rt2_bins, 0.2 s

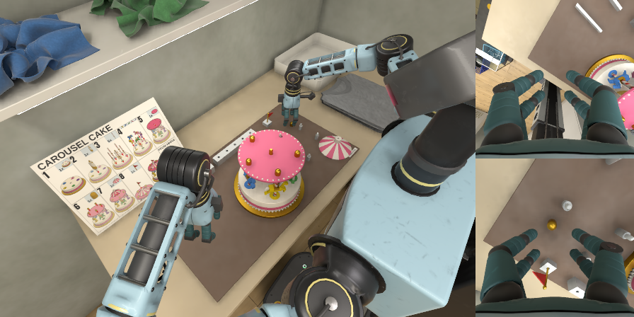R 495 -390 909, 0 1 -100, -64 77 1, 50, tips 18 -33 131, 19 33 131, -19 33 131, -19 -33 131. L 342 221 1118, 0 0 -100, 51 -86 0, 32, tips 19 24 131, 19 -24 131, -19 -24 131, -19 24 131. Base. Camera 108 334 1664, 43 -44 -79, -76 -65 -6

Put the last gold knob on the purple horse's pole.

0 129 127 119 126 129 128 193 128 138 128 128 118 128 128 118 128 128 138 128 128 127 128 128 128 128 182 128 128 128 128 128 128 128 128 128 128 128 128 128 128 128
